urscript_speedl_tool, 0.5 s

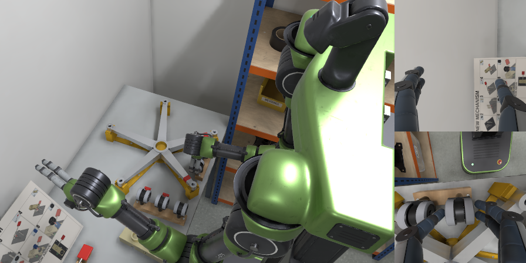R 94 1291 849, 4 100 -2, -32 -1 -95, 54, tips 0 -36 145, 12 35 147, -12 35 147. L -343 941 531, -74 43 51, 35 90 -25, 126, tips 0 75 145, 12 -74 147, -12 -74 147. Base. Camera 1371, 6 78 62, 100 -7 0

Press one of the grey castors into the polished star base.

speedl(in_tool([0.000, -0.001, 0.003, 0.00, 0.00, 0.00]), a=5) # right
rq_move(167) # right
set_thumb([0.000, 0.010, 0.000]) # right
set_index([0.000, -0.010, 0.000]) # right
set_middle([0.000, -0.010, 0.000]) # right
speedl(in_tool([0.000, 0.000, 0.000, 0.00, 0.00, 0.00]), a=5) # left
rq_move(0) # left
set_thumb([0.000, 0.000, 0.000]) # left
set_index([0.000, 0.000, 0.000]) # left
set_middle([0.000, 0.000, 0.000]) # left
set_base([0.000, 0.000, 0.000])
